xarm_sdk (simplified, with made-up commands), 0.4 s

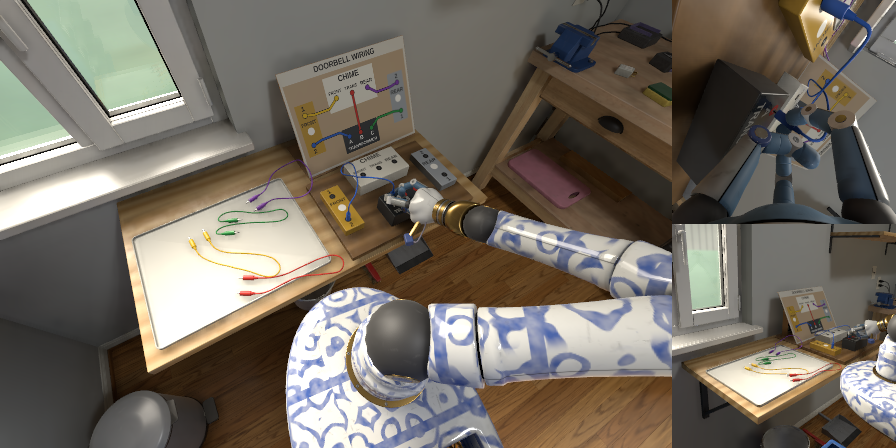R 408 -187 929, 83 28 -49, 47 14 87, 18, tips 0 28 102, 11 5 138, -10 5 138. Base. Camera 6 126 1539, 51 -19 -84, -35 -94 0
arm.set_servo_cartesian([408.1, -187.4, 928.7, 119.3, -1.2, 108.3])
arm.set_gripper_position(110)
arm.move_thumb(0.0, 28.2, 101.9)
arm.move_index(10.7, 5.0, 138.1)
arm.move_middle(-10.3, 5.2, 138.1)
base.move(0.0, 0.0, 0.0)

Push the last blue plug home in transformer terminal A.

arm.set_servo_cartesian([405.8, -186.5, 926.9, 114.4, 1.8, 108.2])
arm.set_gripper_position(19)
arm.move_index(-2.0, 0.2, 130.1)
arm.move_middle(1.7, 0.2, 129.9)
base.move(-0.1, 0.0, 0.0)
